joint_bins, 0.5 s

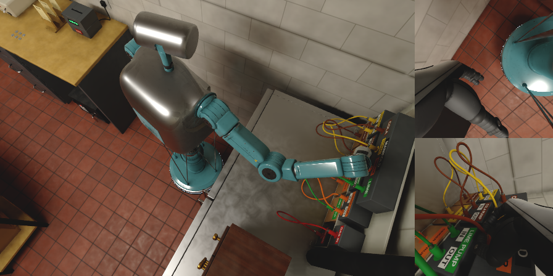R joints 4 67 61 72 58 -92 -70, 283 -766 1329, 13 -48 -87, 96 26 0, 0, tips 19 36 104, 20 53 106, 7 45 63. L joints 5 6 -33 26 17 -39 25, 93 233 657, -75 -4 -66, -65 -15 75, 96, tips 15 12 123, 21 -106 124, 4 -106 125. Torso joints 525. Base. Camera -298 -560 2282, 25 30 -92, 70 -71 -5

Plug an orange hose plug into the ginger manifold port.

124 119 136 154 124 116 140 31 126 110 134 125 151 134 128 128 136 129 128 129 124 131 131 124 255 128 128 128 128 128 128 128 128 128 128 128 127 128
